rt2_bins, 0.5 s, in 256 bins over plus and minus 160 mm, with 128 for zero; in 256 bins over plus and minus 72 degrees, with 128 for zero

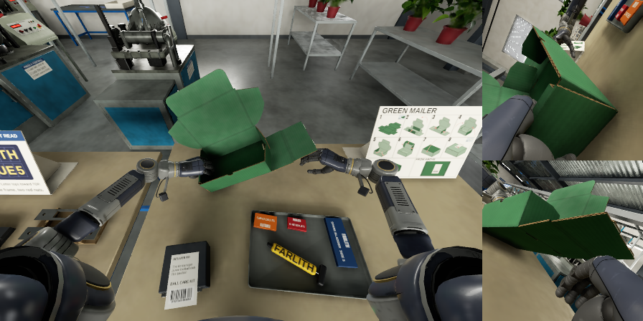R 515 -271 852, 29 56 -77, 37 68 64, 35, tips 15 22 124, 21 72 125, 4 72 125, -12 72 122, -28 74 110. L 515 137 800, 37 -45 -81, -2 87 -49, 3, tips 16 -35 123, 22 -53 125, 4 -53 125, -12 -54 121, -28 -53 110. Base. Head 0 50. Camera 109 -1 1378, 64 0 -77, 0 -100 0

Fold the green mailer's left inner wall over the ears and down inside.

0 134 140 133 134 124 135 158 128 128 128 128 128 128 128 128 128 128 128 128 128 128 128 128 125 128 150 128 128 255 128 128 128 128 128 128 128 128 128 128 128 128 128 128 128 128 128 128 128 128
